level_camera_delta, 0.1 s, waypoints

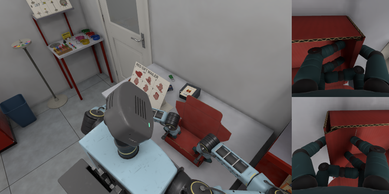R 235 931 479, 6 96 28, -71 -16 69, 41, tips 20 -30 130, 19 27 133, -19 16 132, -19 22 85. L 88 948 632, 6 95 29, -70 -17 69, 5, tips 18 23 131, 19 2 126, -19 2 124, -19 -18 83. Base. Camera 991, -6 70 71, 100 8 0

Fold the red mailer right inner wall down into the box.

R501503500500500500484t498504499i500495499m500489497r500500500 L500510501498500500495t500492498i500502498m500503499r500500501 B500500500
